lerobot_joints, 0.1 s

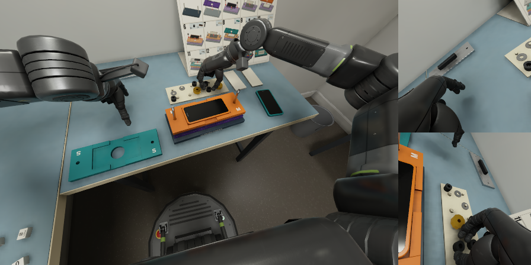R joints 107 47 -94 91 107 -55 -25, 578 -155 27, 0 0 -100, 44 90 0, 22, tips 15 29 125, 23 65 125, 7 66 125, -10 40 66, -21 39 59. L joints 120 43 -97 126 -114 89 -86, 484 139 71, 0 0 -100, -98 -18 0, 96, tips 15 12 123, 24 -106 124, 6 -107 126, -10 -40 66, -22 -39 59. Torso joints 145. Base. Camera 179 -16 400, 47 -13 -87, -20 -98 5
{"right_j1.pos": 107.2, "right_j2.pos": 47.3, "right_j3.pos": -93.8, "right_j4.pos": 91.3, "right_j5.pos": 107.3, "right_j6.pos": -54.6, "right_j7.pos": -24.6, "right_grip.pos": 22, "right_thumb_x.pos": 15.2, "right_thumb_y.pos": 28.9, "right_thumb_z.pos": 124.6, "right_index_x.pos": 23.5, "right_index_y.pos": 65.2, "right_index_z.pos": 125.3, "right_middle_x.pos": 6.5, "right_middle_y.pos": 65.7, "right_middle_z.pos": 125.0, "right_ring_x.pos": -9.9, "right_ring_y.pos": 40.1, "right_ring_z.pos": 66.3, "right_little_x.pos": -21.0, "right_little_y.pos": 39.5, "right_little_z.pos": 59.4, "left_j1.pos": 120.0, "left_j2.pos": 43.0, "left_j3.pos": -97.0, "left_j4.pos": 126.4, "left_j5.pos": -114.0, "left_j6.pos": 88.9, "left_j7.pos": -85.8, "left_grip.pos": 100, "left_thumb_x.pos": 14.6, "left_thumb_y.pos": 12.1, "left_thumb_z.pos": 122.8, "left_index_x.pos": 23.6, "left_index_y.pos": -106.0, "left_index_z.pos": 124.2, "left_middle_x.pos": 6.5, "left_middle_y.pos": -106.6, "left_middle_z.pos": 125.6, "left_ring_x.pos": -9.8, "left_ring_y.pos": -40.1, "left_ring_z.pos": 66.0, "left_little_x.pos": -21.5, "left_little_y.pos": -39.4, "left_little_z.pos": 59.3, "t1.pos": 144.6, "forward.pos": 0.0, "left.pos": 0.0, "turn_left.pos": 0.0}

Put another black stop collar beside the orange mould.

{"right_j1.pos": 106.5, "right_j2.pos": 47.4, "right_j3.pos": -93.9, "right_j4.pos": 91.4, "right_j5.pos": 106.9, "right_j6.pos": -54.0, "right_j7.pos": -24.8, "right_grip.pos": 13, "right_thumb_x.pos": 15.2, "right_thumb_y.pos": 34.4, "right_thumb_z.pos": 124.6, "right_index_x.pos": 23.5, "right_index_y.pos": 60.2, "right_index_z.pos": 125.3, "right_middle_x.pos": 6.5, "right_middle_y.pos": 62.5, "right_middle_z.pos": 124.9, "right_ring_x.pos": -10.0, "right_ring_y.pos": 40.1, "right_ring_z.pos": 66.5, "right_little_x.pos": -21.5, "right_little_y.pos": 39.4, "right_little_z.pos": 59.0, "left_j1.pos": 120.0, "left_j2.pos": 43.0, "left_j3.pos": -97.0, "left_j4.pos": 126.5, "left_j5.pos": -114.0, "left_j6.pos": 88.9, "left_j7.pos": -85.8, "left_grip.pos": 100, "left_thumb_x.pos": 14.7, "left_thumb_y.pos": 12.2, "left_thumb_z.pos": 122.8, "left_index_x.pos": 24.1, "left_index_y.pos": -106.6, "left_index_z.pos": 124.6, "left_middle_x.pos": 6.4, "left_middle_y.pos": -106.5, "left_middle_z.pos": 125.7, "left_ring_x.pos": -9.9, "left_ring_y.pos": -40.8, "left_ring_z.pos": 65.8, "left_little_x.pos": -21.4, "left_little_y.pos": -39.4, "left_little_z.pos": 59.3, "t1.pos": 144.7, "forward.pos": -0.1, "left.pos": 0.0, "turn_left.pos": 0.0}
